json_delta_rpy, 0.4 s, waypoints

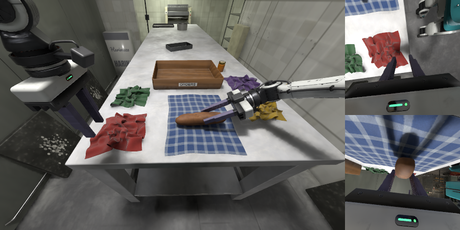R 513 -148 62, -1 87 -49, -100 -1 0, 51. L 369 231 167, 0 0 -100, -100 0 0, 45. Base. Head 0 45. Camera 152 0 429, 71 0 -71, 0 -100 0

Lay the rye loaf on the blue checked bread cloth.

{"right": {"position": {"x": -0.7, "y": 0.0, "z": -5.9}, "rotation": {"roll": 0.2, "pitch": 0.0, "yaw": 0.0}, "grip": 0.35}, "left": {"position": {"x": -0.2, "y": 0.1, "z": 0.1}}, "head": {"pan": -0.1, "tilt": 0.0}}
